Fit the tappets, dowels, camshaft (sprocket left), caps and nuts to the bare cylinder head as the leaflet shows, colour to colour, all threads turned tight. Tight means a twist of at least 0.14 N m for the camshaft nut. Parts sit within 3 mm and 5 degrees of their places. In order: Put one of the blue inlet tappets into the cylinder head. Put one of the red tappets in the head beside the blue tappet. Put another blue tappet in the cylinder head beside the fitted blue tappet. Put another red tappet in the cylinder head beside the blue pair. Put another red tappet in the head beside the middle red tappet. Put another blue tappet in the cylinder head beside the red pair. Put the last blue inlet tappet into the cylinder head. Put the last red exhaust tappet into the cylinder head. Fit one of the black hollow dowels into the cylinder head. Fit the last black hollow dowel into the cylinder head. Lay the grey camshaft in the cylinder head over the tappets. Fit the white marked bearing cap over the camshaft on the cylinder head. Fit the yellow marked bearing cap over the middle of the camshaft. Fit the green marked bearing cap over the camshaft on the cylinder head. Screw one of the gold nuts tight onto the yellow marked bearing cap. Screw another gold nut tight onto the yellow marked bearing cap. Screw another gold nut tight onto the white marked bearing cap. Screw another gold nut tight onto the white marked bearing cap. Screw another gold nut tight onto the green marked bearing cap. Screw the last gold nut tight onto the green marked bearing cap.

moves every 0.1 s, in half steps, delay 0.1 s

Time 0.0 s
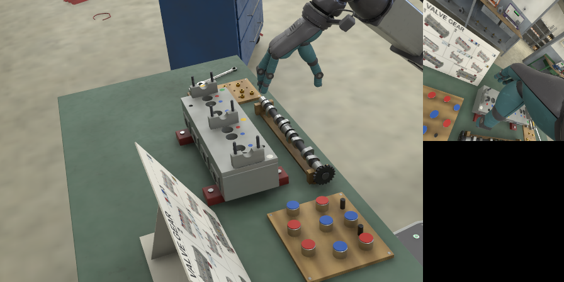C533 R529632492500600500400500494093t515490622i521603619m504605623r487605619l472601598e573599506

R498500502
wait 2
R498502502e500500500
hold
Re500500500
Re500500500
Re500498500
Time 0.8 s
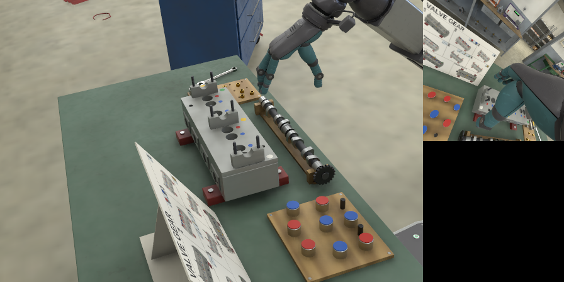C533 R529632492500600500400500494093t515490622i521603619m504605623r487605619l472601598e574599506

Re500498502
Re500498500
Re502496502
Re502496502
Re502496502
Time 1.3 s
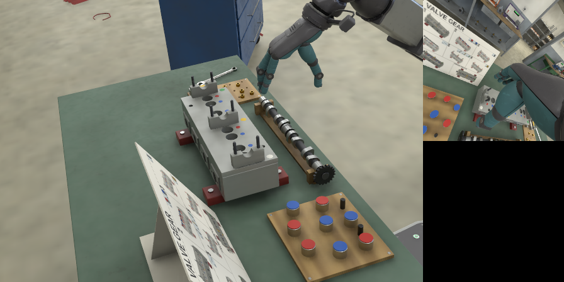C533 R529632492500600500400500494093t515490622i521603619m504605623r487605619l472601598e574598506

Re502496502
Re502496502
Re502496502
Re502496500
Re502494502
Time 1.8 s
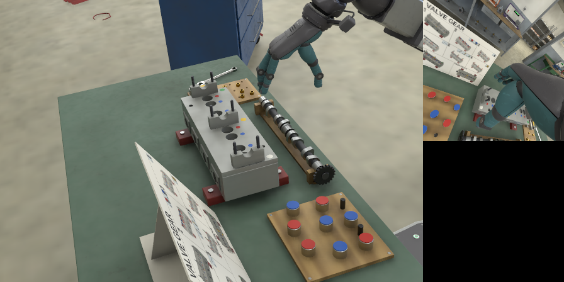C533 R529632492500600500400500494093t515490622i521603619m504605623r487605619l472601598e575597506

Re502494504
Re502494504
Re502494502
Re502494502
Re502494502
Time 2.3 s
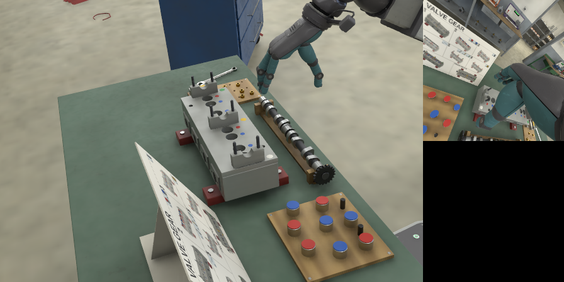C533 R529632492500600500400500494093t515490622i521603619m504605623r487605619l472601598e576595507

Re502494502
Re504494501
R498498502e500496502
Re502494502
Re500496502
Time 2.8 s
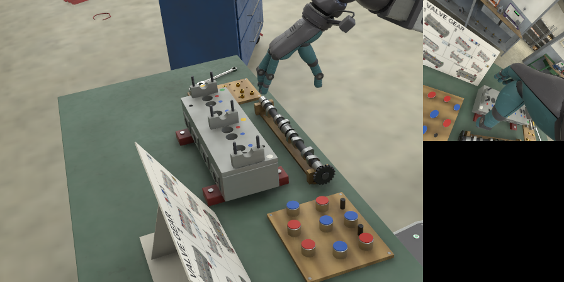C533 R529632492500600500400500494093t515490622i521603619m504605623r487605619l472601598e577594507

hold
Re500498500
hold
hold
hold
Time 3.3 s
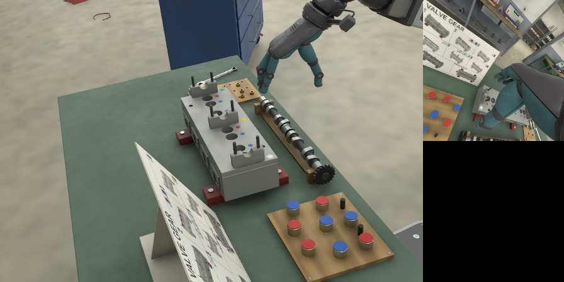C533 R529632492500600500400500494093t515490622i521603619m504605623r487605619l472601598e577593507

hold
B500499501
B497494503
B493485508
B489475513
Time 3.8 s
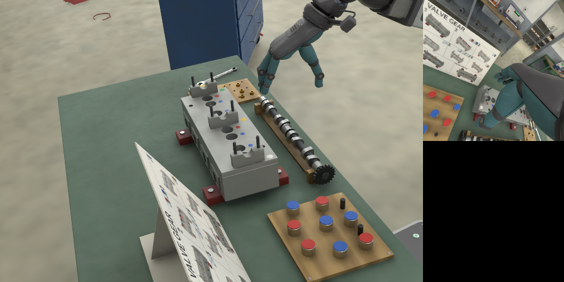C533 R530633492500600500400500493093t515490622i521603619m504605623r487605619l472601598e578593508

B486467517
B483459521
B480453524
B479449526
B478445528
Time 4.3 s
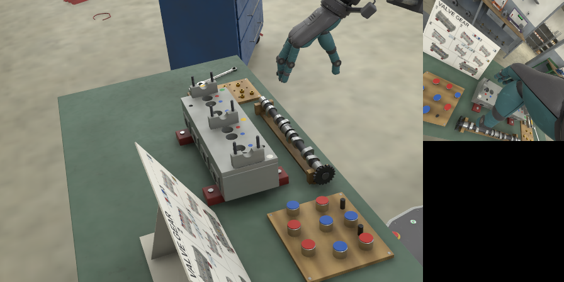C533 R542632504500600500401500485093t515490622i521603619m504605623r487605619l472601598e587593522

B477445528
B477445528
B478448527
B480453525
R496500500 B483459521
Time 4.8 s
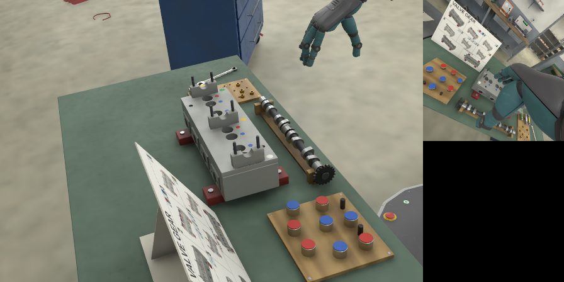C533 R557632521500600500403500475093t515490622i521603619m504605623r487605619l472601598e600593543

B486466517
B489475513
B493484509
hold
hold
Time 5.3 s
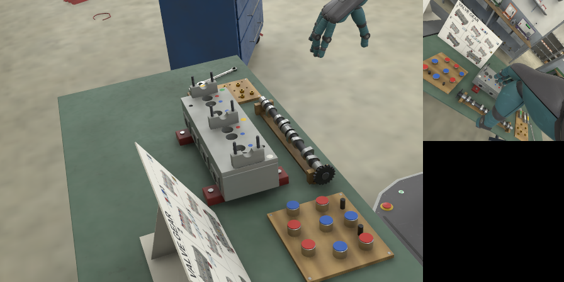C533 R564632530500600500405500470093t515490622i521603619m504605623r487605619l472601598e606593556

hold
hold
hold
hold
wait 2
Ri501500500r500493502l500499501
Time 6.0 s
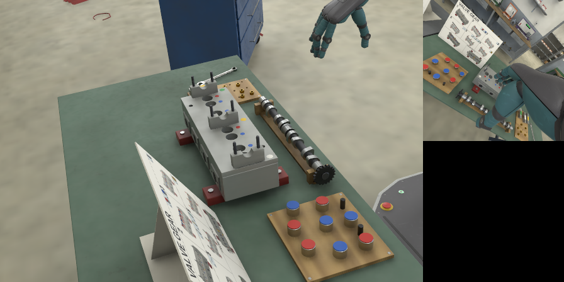C533 R563632529500600500405500470093t515490622i521603619m504605623r487605619l472601598e606593556

Ri502500500m501500500r500469502l501484506
Rm502500500r502439484l505455503
Rm502500500r503437461l508439485
Ri501500500r501458458l508451470
Rr500485474l505474473
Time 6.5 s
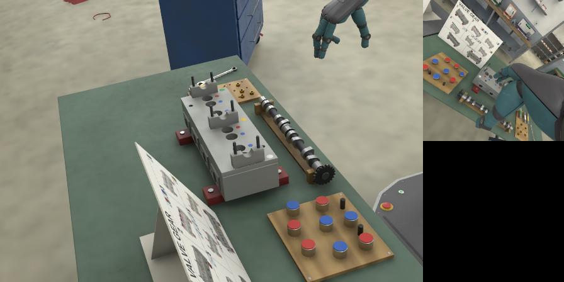C533 R563632529500600500405500470093t515490622i523603619m506605623r489539598l478548597e606593556

Rr501497493l503492483
Rr501499497l502497492
R496496500t500504500i500497501m500497500r501500497l503499494
R494490497t500507500i500494502m500493500
R489498493t500510500i500491503m500490500
